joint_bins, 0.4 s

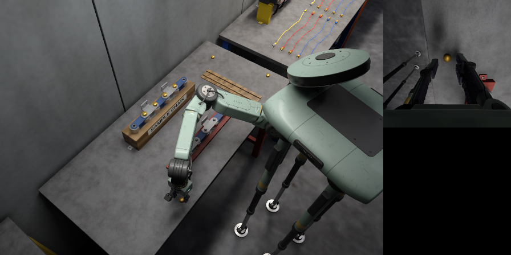R joints -41 110 -89 93 -70 90 27, 233 529 56, 1 -1 -100, 95 30 0, 40. Torso joints 598. Base. Camera -203 782 1259, 47 -33 -81, -58 -82 0

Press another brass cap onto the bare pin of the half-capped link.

129 123 122 133 122 121 130 86 128 128 128 128
